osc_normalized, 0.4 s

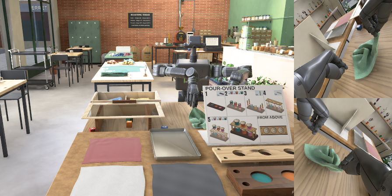R 682 18 916, 9 1 -100, 99 9 9, 0, tips 12 50 122, 21 46 124, 3 56 129, -13 47 122, -28 49 109. L 730 190 917, 8 -5 -99, -83 55 -10, 0, tips 14 -51 119, 23 -49 125, 3 -46 125, -12 -50 122, -27 -52 109. Base. Camera 2303 -33 1391, -95 -16 -26, -16 99 0

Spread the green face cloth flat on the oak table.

[0.065, -0.074, 0.178, 0.007, -0.075, 0.060, 1.00, 0.000, 0.000, 0.000, 0.000, 0.000, 0.000, 0.000, 0.000, 0.000, 0.000, 0.000, 0.000, 0.000, 0.000, 0.000, -0.070, 0.038, 0.175, -0.031, -0.063, 0.125, 1.00, -0.009, 0.000, -0.011, 0.011, -0.005, 0.003, 0.000, 0.000, 0.000, 0.000, 0.000, 0.000, 0.000, 0.000, 0.000, 0.000, 0.000, 0.000]
